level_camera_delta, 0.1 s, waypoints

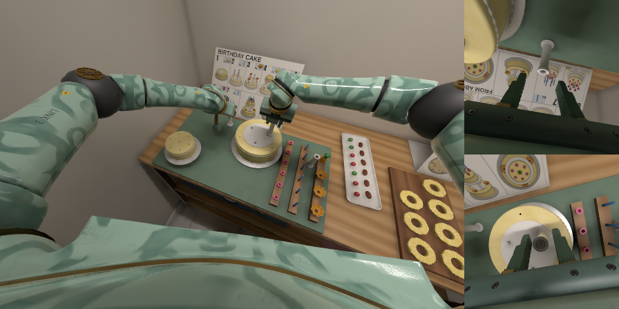R 165 448 436, 13 94 31, 92 1 -40, 36. L -19 489 544, 25 77 59, -92 0 39, 50. Base. Camera 615, 0 84 54, 100 0 0

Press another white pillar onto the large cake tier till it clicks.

R501481499501499500500 L500501500499500501500 B500500500
